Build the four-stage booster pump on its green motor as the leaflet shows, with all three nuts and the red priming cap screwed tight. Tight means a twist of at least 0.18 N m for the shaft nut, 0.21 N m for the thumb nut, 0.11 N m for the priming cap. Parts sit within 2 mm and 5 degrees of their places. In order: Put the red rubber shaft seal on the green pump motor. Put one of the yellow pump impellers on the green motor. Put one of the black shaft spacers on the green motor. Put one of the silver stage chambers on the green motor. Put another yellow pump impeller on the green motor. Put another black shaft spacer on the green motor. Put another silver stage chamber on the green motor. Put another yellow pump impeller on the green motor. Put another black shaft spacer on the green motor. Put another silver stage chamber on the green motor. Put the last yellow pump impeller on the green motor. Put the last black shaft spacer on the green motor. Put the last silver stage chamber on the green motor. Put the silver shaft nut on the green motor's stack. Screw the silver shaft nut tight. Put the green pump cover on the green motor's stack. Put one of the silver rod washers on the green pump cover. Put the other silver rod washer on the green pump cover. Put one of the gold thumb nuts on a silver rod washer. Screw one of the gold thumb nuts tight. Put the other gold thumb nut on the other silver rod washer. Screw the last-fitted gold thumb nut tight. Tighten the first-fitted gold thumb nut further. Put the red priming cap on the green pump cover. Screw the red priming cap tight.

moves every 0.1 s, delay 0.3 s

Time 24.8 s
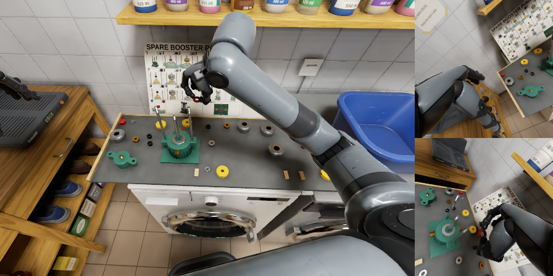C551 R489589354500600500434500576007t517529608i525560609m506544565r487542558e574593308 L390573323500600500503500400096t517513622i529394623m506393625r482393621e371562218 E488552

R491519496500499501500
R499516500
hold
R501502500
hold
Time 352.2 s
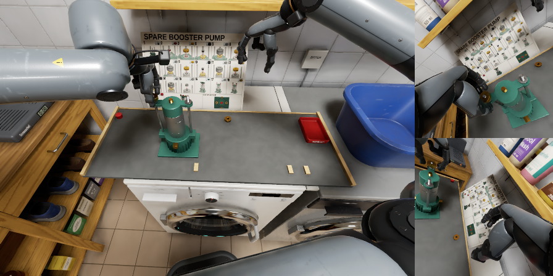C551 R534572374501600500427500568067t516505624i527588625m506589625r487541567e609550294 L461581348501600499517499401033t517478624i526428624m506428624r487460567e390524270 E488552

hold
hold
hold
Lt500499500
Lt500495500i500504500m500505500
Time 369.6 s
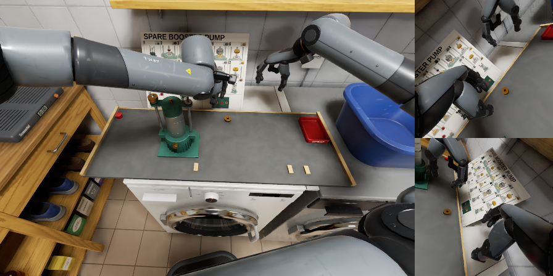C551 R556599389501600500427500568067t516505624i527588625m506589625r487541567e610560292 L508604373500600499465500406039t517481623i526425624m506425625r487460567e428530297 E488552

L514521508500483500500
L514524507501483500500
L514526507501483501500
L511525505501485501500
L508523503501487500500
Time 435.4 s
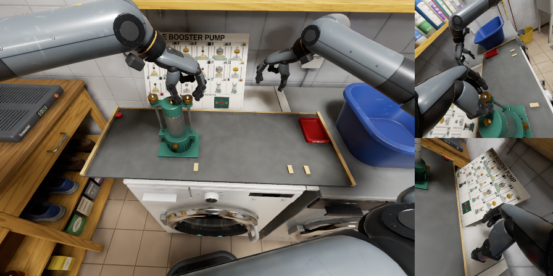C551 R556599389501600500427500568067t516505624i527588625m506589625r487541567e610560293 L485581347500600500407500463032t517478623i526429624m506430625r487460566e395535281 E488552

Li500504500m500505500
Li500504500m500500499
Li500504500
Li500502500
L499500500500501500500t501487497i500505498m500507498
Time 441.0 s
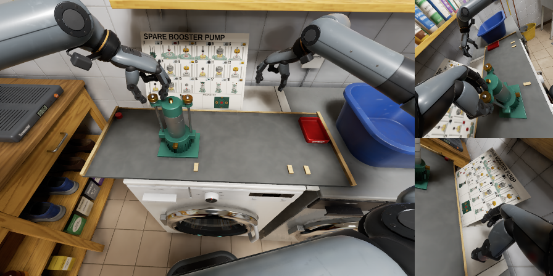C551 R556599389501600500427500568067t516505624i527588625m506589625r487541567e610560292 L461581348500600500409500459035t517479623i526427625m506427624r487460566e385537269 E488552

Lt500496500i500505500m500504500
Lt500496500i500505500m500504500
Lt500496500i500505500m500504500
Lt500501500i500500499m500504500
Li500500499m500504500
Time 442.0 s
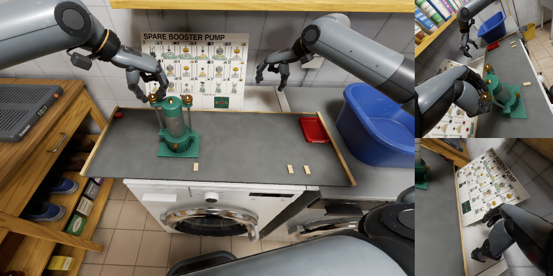C551 R556599389501600500427500568067t516505624i527588625m506589625r487541567e610560292 L461581348500600500409500459022t517474624i525434624m506437625r487460566e385537269 E488552

L500500500500534500500t503471488i499517494m500513493r500500497
L501500499500534500500t501468486i498519493m500515493e519507523
L501500499500534500500t501465484i498522492m500516492r500500497
L501499499500535500500t501463483m500516492r500500497
L500499498500535500500t500463482
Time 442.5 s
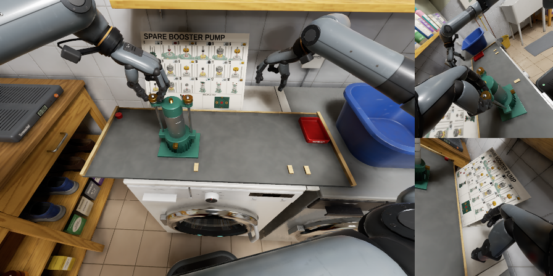C551 R556599389501600500427500568067t516505624i527588625m506589625r487541567e610559292 L461581348500600500400500497016t520470623i525435625m506438624r487460562e389541276 E488552

L500500498500529501500i498522491r500499498
L500499498500516501500
L500499498
Lt499464482r500499499
hold
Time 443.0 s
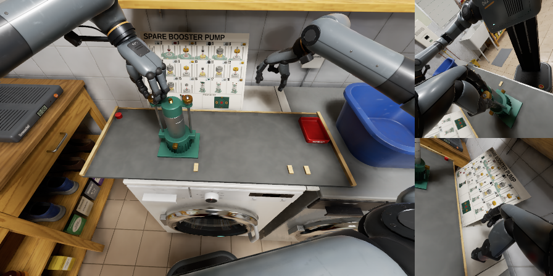C551 R556600389501600500427500568067t516505624i527588625m506589625r487541567e610559292 L461581348501600500416501555016t520469623i525435625m506438623r487459558e401544287 E488552

Lt499477492i499514496m500510496
Lt500496499i500502499m500502499r500501500
Lt500501500i500499500m500499500r500501501
Lt500501500i500499500m500499500
Lt499501500i500498500m500498500
Lt499501500i500498500m500498500
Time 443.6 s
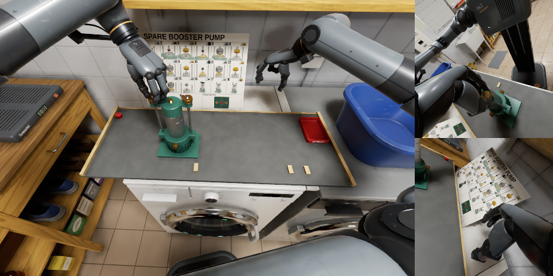C551 R556599389501600500427500568067t516505624i527588625m506589625r487541567e610559292 L461581348500600500419500558017t520471623i525435625m506438624r487458557e403545289 E488552

Lt498506500i501494500m500493500r500500502
L500500500t497506500i500496500m500492500r500501505
Lr500501506
Lt498501500m500498500r500500506
L500500500500493500500r500500504e494497495
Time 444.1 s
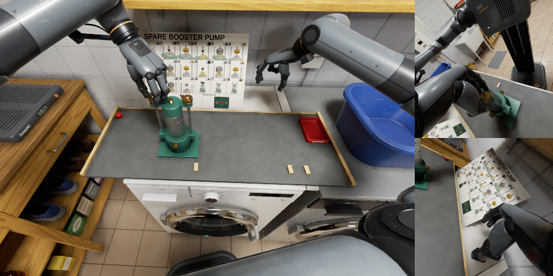C551 R556599389501600500427500568067t516505624i527588625m506589625r487541567e610560293 L461581348500600500419500559025t520474624i526431625m506434624r487459558e403545289 E488552

L500500500500475500500
L499499499500460500500e469492473
L499500498500455500500
L499500499501453500500
L500500499501453499500
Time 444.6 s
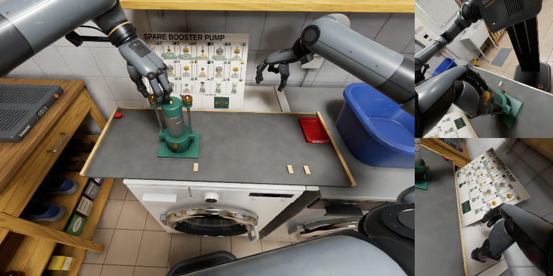C551 R556600389500600500427500568067t516505624i527588625m506589625r487541567e610560292 L461581348500600500410500544033t517478624i526429625m506428624r487460566e399544286 E488552

L501499499501461499500e482485472
L501499499500479499500
hold
hold
L500500501
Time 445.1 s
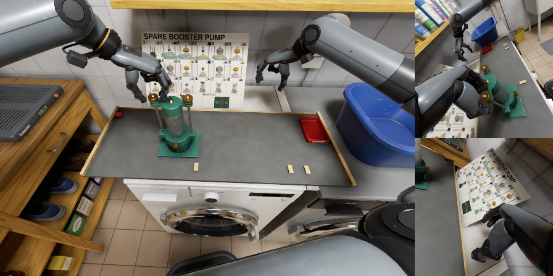C551 R556599389501600500427500568067t516505624i527588625m506589625r487541567e610559293 L461581348500600500406499465033t517478624i526429625m506428624r487460566e385537270 E488552

hold
Lt500498500i500502500
Lt500495500i500505500m500504501
hold
Lt500496500i500505500m500504500
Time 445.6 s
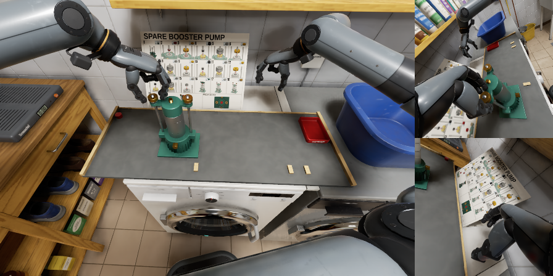C551 R556599389501600500427500568067t516505624i527588625m506589625r487541567e610559292 L461581348500600500408500460033t517478624i526429625m506428624r487460566e385536269 E488552

Lt500496500i500505500m500506500
Lt500501500i500505500m500506500
Li500501500m500505500
Lt500495499i500503499m500502499
L499501500500502500500t502477494i499510497m500508496r500500498
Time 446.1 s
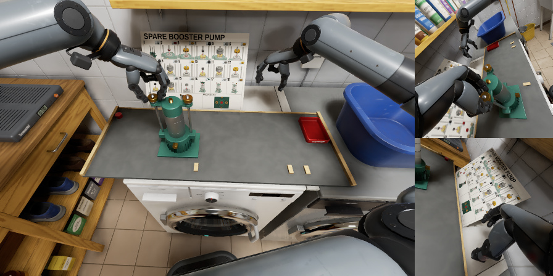C551 R556599389501600500427500568067t516505624i527588625m506589625r487541567e610559293 L461581348500600500408500460023t517474624i525435625m506433625r487460566e385536269 E488552

L499500500500513500500t503467488i499515494m500513493r500500497
L499500500500526500500i499515495m500513494
L500500500500533500500t503470488i499517494m500515493r500500497
L501500499500534500500t502468486i498520493m500516493r500500497e518508524
L500500499500534500500t500464484i498522492m500518492
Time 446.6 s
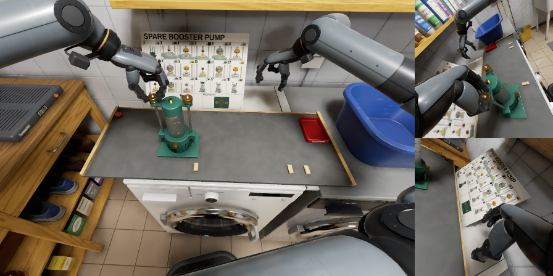C551 R556599389501600500427500568067t516505624i527588625m506589625r487541567e610559293 L461581348500600500405500467018t517471623i525436625m506436624r487460565e386537271 E488552

L500499500500534500500t500462481i498522491m500519491r500500497
L500500500500534500500t499462481
L500500501500534501500t498462481r500499497e528501523
L500499500500523501500
L500500500500509501500
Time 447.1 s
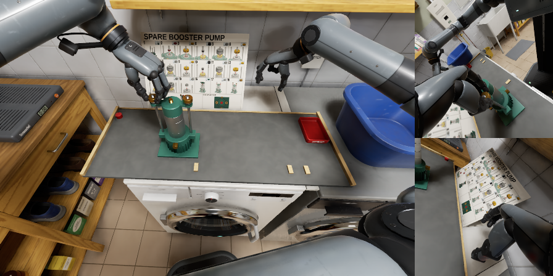C551 R556599389501600500427500568067t516505624i527588625m506589625r487541567e610560293 L461581348501600500404501528015t522469623i525437625m506438624r487460561e395543283 E488552

Lt497463481r500499499
L500500500500501500500
Lt496463481r500499499
Lt496468486i499519493m500516493
Lt497486496i499508498m500507498
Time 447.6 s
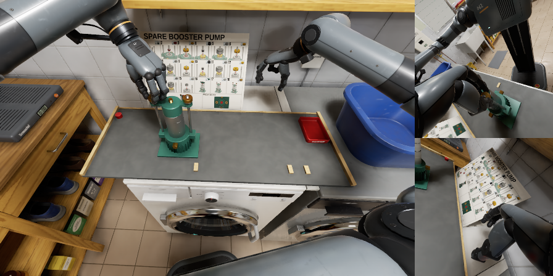C551 R556599389501600500427500568067t516505624i527588625m506589625r487541567e610559293 L461581347500600500418500558015t522469623i525437625m506438624r487459557e402543288 E488552

Lt500501500i500499500m500499500r500500501
Li500499500
L500500500t500501500i500498500m500498500
Lt499501500i500498500m500498500
Lt499504500i500496500m500496500r500501500
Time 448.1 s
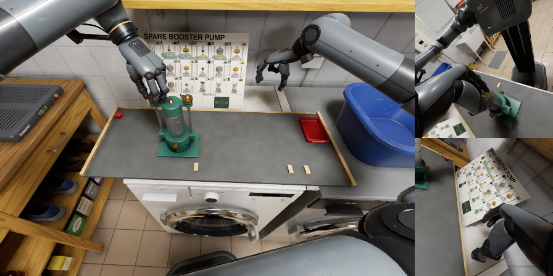C551 R556599389501600500427500568067t516505624i527588625m506589625r487541567e610559293 L461581347500600500418501558018t523471624i525436625m506437625r487458557e402543288 E488552

Lt496508500i501494500m500492500r500502504
Lt494507500m500494500r500502506
Lt495504500m500497500r500501506
L500500500500499500500t497500500r500500505
L500500500500485500500
L500500500500466500500r500500502
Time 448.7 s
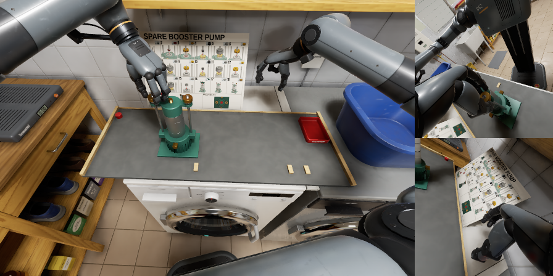C551 R556599389501600500427500568067t516505624i527588625m506589625r487541567e610559292 L461581347500600500419500558032t520478624i526429625m506429625r487460561e403543288 E488552

L499500499500456500500e467492470
L499499498501454500500r500500501
L500499499501453500500
L501500500500454499500e479484469
L502500500500469499500
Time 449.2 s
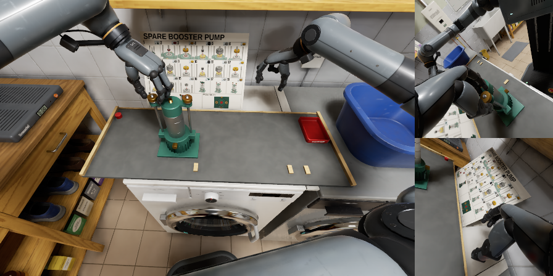C551 R556599389500600500427500568067t516505624i527588625m506589625r487541567e610559292 L461581348500600499402500521033t517478624i526428625m506428625r487460566e394542281 E488552

L501499499501488499500
hold
hold
Lt500498500i500503500m500502500
Lt500495500i499507500m500505500
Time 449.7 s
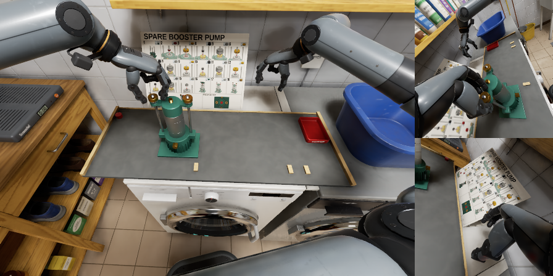C551 R556599389500600500427500568067t516505624i527588625m506589625r487541567e610560293 L461581348500600500409500459033t517478624i526428625m506428625r487460567e385536269 E488552

hold
Lt500496500i499507499m500505500
Lt500496500i499507499m500505500
Lt500501500i500504500m500505500
Lt500497499i500502499m500502499
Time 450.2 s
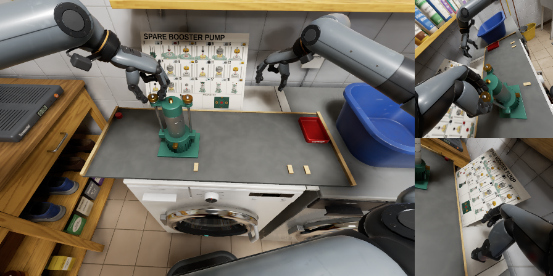C551 R556599389501600500427500568067t516505624i527588625m506589625r487541567e610559293 L461581348500600500409500459024t517474624i525434625m506432625r487460567e385536269 E488552

Lt502480494i499510497m500508496r500500498
L499500500500502500500t504465486i499516493m500514493r500500497
L499500500500513500500t504465485i499517493m500515493
L500500501500526500500i498518493m500516493r500500497
L500500501500533500500t503464484i498521492m500518492r500500497
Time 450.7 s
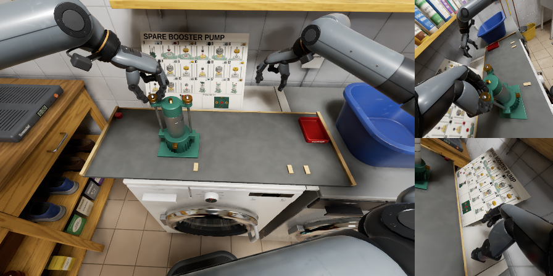C551 R556599389501600500427500568067t516505624i527588625m506589625r487541567e610559292 L461581348500600500409500459019t517473623i525437625m506436624r487460566e385536269 E488552

L500499500500535500500t501463482i498523491m500518491
L500499500499535501500m500517492r500500497e522507525
L499500500500535501500t498463482
L499499500500535500500
L499499500500533500500r500499498e526503522
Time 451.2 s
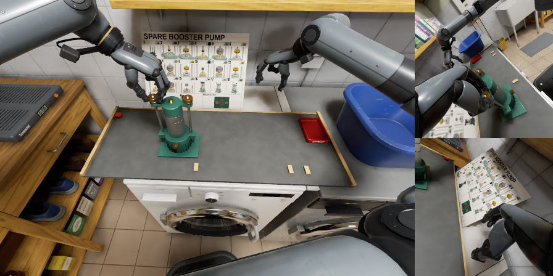C551 R556599389501600500427500568067t516505624i527588625m506589625r487541567e610559292 L461581348501600500400501503016t522470623i525436625m506438624r487460562e390541277 E488552

L500500500500523500500
L500499500500510501500
Lt496463482r500499498
hold
Lt496468486i498521492m500514493r500499499
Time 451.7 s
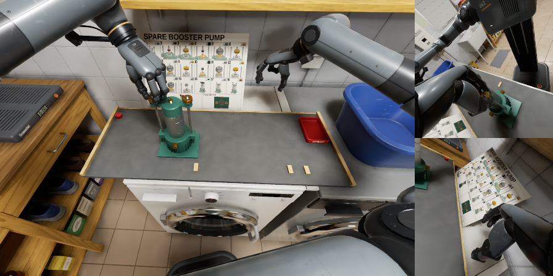C551 R556600389501600500427500568067t516505624i527588625m506589625r487541567e610560292 L461581348501600500417501556016t523470623i525436625m506438624r487459558e402544288 E488552

Lt497486496i499509498m500506498r500500501
Lt500501500i500499500m500499500r500501501
Lt500501500i500499500
L499500499t500501500i500499500m500498500
Lt499502500i500499500m500498500
Lt499504500i500496500m500496500r500500501
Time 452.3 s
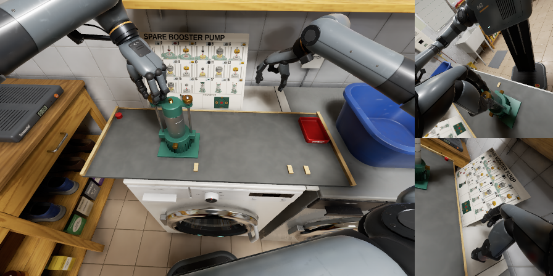C551 R556599389501600500427500568067t516505624i527588625m506589625r487541567e610560292 L461581348500600500418500558019t524471623i525434625m506437624r487458558e402544288 E488552

Lt496507500i501493499m500493500r500501504
L500500500t495505500i500495499m500493500r500501505
Li500498499m500496500r500501506
L500500500500499500500t497500500m500499500r500500505
L500500500500485500500i500501500r500500504
L500500500500467500500e474494478
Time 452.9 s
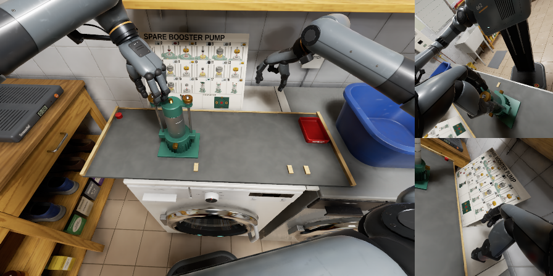C551 R556599389501600500427500568067t516505624i527588625m506589625r487541567e610560293 L461581348500600500419500558032t520478623i526428625m506429624r487460561e403544288 E488552

L500500499500456500500
L500499499500453499500
L500499499501453499500
L501499500501455500500e479482469
L502500500500470499500
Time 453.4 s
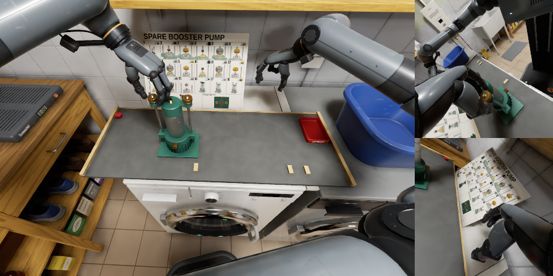C551 R556599389500600500427500568067t516505624i527588625m506589625r487541567e610560292 L461581348499600499402499521033t517478623i526429624m506428624r487460566e394542281 E488552

L501499499501488499500
L500500500
hold
hold
hold
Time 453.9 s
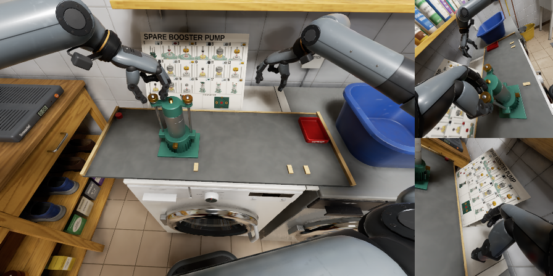C551 R556599389500600500427500568067t516505624i527588625m506589625r487541567e610560293 L461581348500600500409500460033t517478623i526429624m506428624r487460566e385536269 E488552

L500500499t499496500i500503500m500504500
L500500498499499500500i500504500m500505500
Lt500496500m500505500
L500500500500500500500t500496500i500504500m500505500
Li500504500m500505500
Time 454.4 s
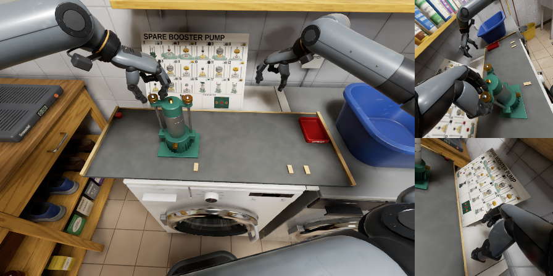C551 R556599389501600500427500568067t516505624i527588625m506589625r487541567e610560293 L461581348500600500409500459029t517476623i526430624m506430624r487460566e385536269 E488552

Lt500501500i500504500m500505500
L500500500500501500500t500502500i500504500m500499500
L500500500500504500500t501492498i500502499m500504498
L500500499500516500500t502475492i499509497m500511495r500500498
L499500500500528500500t504463485i499516494m500517492r500500497
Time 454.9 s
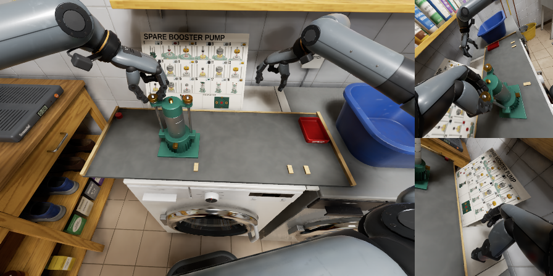C551 R556599389501600500427500568067t516505624i527588625m506589625r487541567e610560293 L461581348500600500409500459022t517475624i525435625m506436625r487460566e385536269 E488552

L500500500500533500500t503471490i499514495m500514494
L501499499500534500500t502474491i499516495r500500497e518508523
L501499498500534500500t502472489i499518494r500500497
L500499498500535500500t501468486i498520493m500513494
L500499497499535500500t500465484i498522492m500514493r500500497
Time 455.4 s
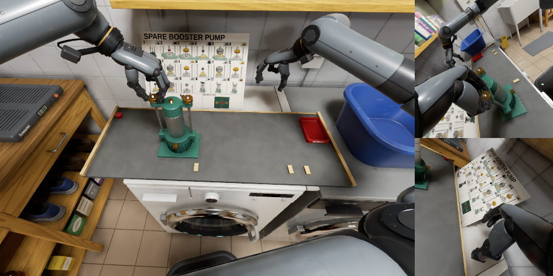C551 R556600389501600500427500568067t516505624i527588625m506589625r487541567e610559292 L461581348500600500400500499017t519470623i525435624m506439624r487460564e389540275 E488552

L500499496500532501500t498464483i498523491m500514493e525501521
L500499496500520501500r500499497e516498512
L499499496500508501500t496464483
hold
L499499496t495464482m500512494r500499499
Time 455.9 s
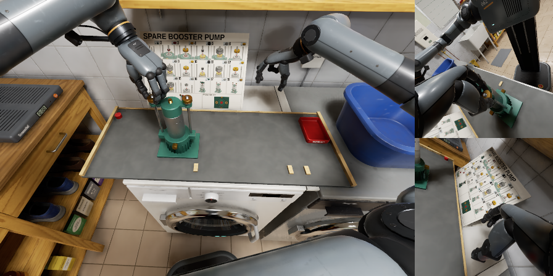C551 R556600389501600500427500568067t516505624i527588625m506589625r487541567e610559292 L461581348500600500417500555015t523470623i525435625m506442623r487460559e401543286 E488552

Lt495472488i499518493m500509495
Lt498490497i500506498m500503498
Lt500501500i500499500m500499500r500501501
Lt500501500i500499500m500499500
Lt499501500i500498500m500498500
Lt499501500i500498500m500497500
Lt498505500i501495500m500491501r500500501
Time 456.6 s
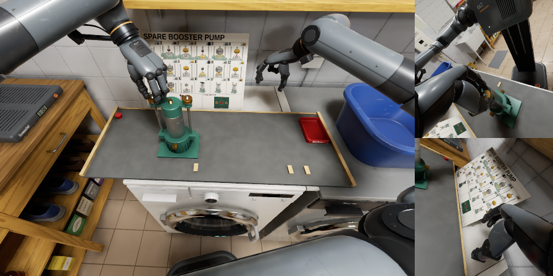C551 R556600389500600500427500568067t516505624i527588625m506589625r487541567e610560292 L461581348500600500418500558017t524471623i525434624m506441623r487458557e403543288 E488552

Lt495506500m500488501r500500504
Lt494505500i500498500m500489501r500501506
Lt495502500m500495500r500501506
L500500501500497500500m500500501r500500504
L500500500500481500500t499499500m500502500
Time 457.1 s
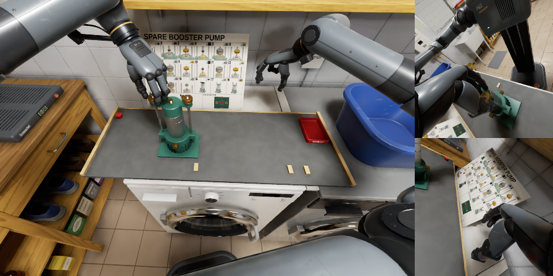C551 R556599389501600500427500568067t516505624i527588625m506589625r487541567e610560293 L461581347500600500419500558029t522477623i526429625m506433624r487459560e403543289 E488552

L500500499500464500500r500500501
L499500499500455500500r500500501e468492470
L499499499501453500500
L500499500501453500500e474484466
L502499500500457499500
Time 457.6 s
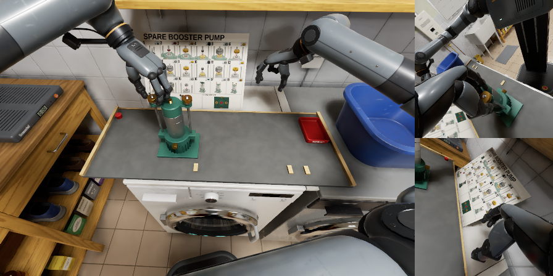C551 R556600389500600500427500568067t516505624i527588625m506589625r487541567e610560292 L461581347499600499406500534033t517478623i526429625m506428624r487460566e396543283 E488552

L502499499500473498500
L501500499501490499500
hold
hold
hold
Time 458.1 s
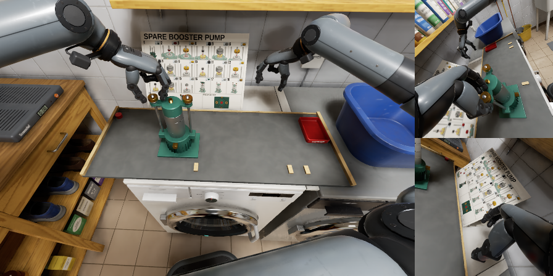C551 R556599389500600500427500568067t516505624i527588625m506589625r487541567e610560293 L461581348500600499408500461032t517478623i526429625m506429624r487460566e385536270 E488552

hold
Lt500496500i500504500m500505500
hold
Lt500496500i500505500
Lt500496500i500505500m500505500
Li500505500m500505500
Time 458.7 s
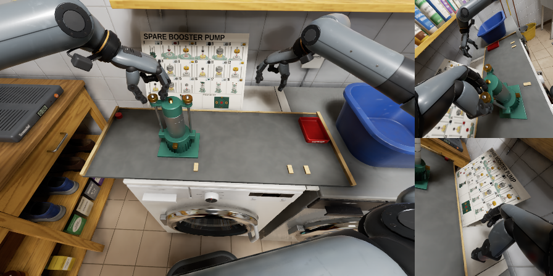C551 R556599389501600500427500568067t516505624i527588625m506589625r487541567e610560293 L461581348500600500409500459031t517477623i526429625m506430624r487460566e385536269 E488552

Lt499502500i500505500m500505500
Lt499500500i500501500m500501500
Lt501484496i499507498m500507497r500500499
Lt504468488i499513495m500513493r500500497
Lt505459481i498519492m500519490
